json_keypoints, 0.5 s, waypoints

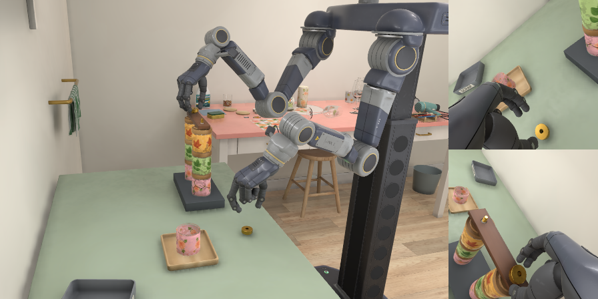R 579 -66 1077, 0 0 -100, 87 49 0, 35, tips 15 22 125, 24 71 125, 6 71 125, -10 40 61, -22 41 54. L 505 266 885, -2 -4 -100, -100 2 2, 40, tips 15 -19 124, 24 -74 126, 6 -74 125, -10 -41 66, -21 -39 59. Base. Camera 838 1118 1344, -28 -91 -32, -96 28 3
{"right": {"points": [579.2, -66.1, 1197.5, 555.2, -78.9, 1077.4, 602.9, -52.3, 1077.5], "thumb": [15.2, 21.6, 124.8], "index": [23.9, 71.0, 125.4], "middle": [6.3, 71.4, 125.5], "ring": [-9.6, 40.4, 60.8], "little": [-21.8, 40.6, 54.3]}, "left": {"points": [508.2, 270.5, 1004.9, 475.2, 266.9, 885.7, 535.5, 265.7, 884.3], "thumb": [15.2, -18.8, 124.4], "index": [23.8, -74.1, 125.6], "middle": [6.3, -74.1, 125.4], "ring": [-9.6, -40.7, 65.6], "little": [-21.1, -39.4, 59.0]}, "base": [0.0, 0.0, 0.000]}

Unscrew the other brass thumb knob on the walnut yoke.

{"right": {"points": [579.8, -64.6, 1197.3, 560.8, -52.6, 1077.3, 598.6, -77.8, 1077.4], "thumb": [14.8, 28.7, 124.8], "index": [24.0, 66.1, 125.4], "middle": [6.3, 66.5, 125.5], "ring": [-9.6, 40.4, 65.8], "little": [-21.0, 39.2, 59.6]}, "left": {"points": [508.6, 270.9, 1004.6, 475.6, 267.2, 885.4, 535.9, 266.1, 884.0], "thumb": [14.5, -18.5, 124.4], "index": [23.7, -74.2, 125.6], "middle": [6.2, -74.2, 125.3], "ring": [-9.6, -40.9, 65.1], "little": [-21.8, -39.5, 58.5]}, "base": [-0.1, 0.0, 0.000]}
